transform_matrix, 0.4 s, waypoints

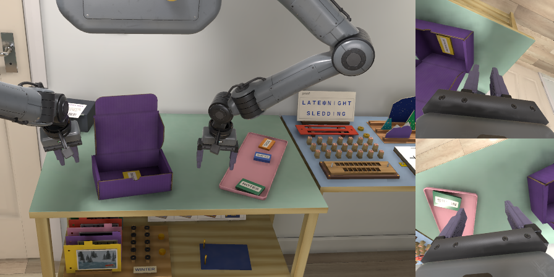R 125 -248 93, 17 -3 -98, 20 98 1, 87. L 123 172 141, 35 -14 -92, -4 99 -16, 28. Base. Camera -1019 105 870, 83 -23 -50, -22 -97 8
right matrix: -0.965 0.199 0.172 0.125 0.197 0.980 -0.025 -0.248 -0.174 0.010 -0.985 0.093; gripper: 0.087
left matrix: -0.935 -0.035 0.354 0.123 -0.091 0.986 -0.141 0.172 -0.344 -0.164 -0.925 0.141; gripper: 0.028
base: 0.000 0.000 0.000

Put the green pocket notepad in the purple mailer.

right matrix: -0.766 0.629 0.135 0.095 0.621 0.777 -0.102 -0.344 -0.169 0.005 -0.986 0.072
left matrix: -0.935 -0.036 0.354 0.123 -0.091 0.986 -0.140 0.172 -0.344 -0.163 -0.925 0.141
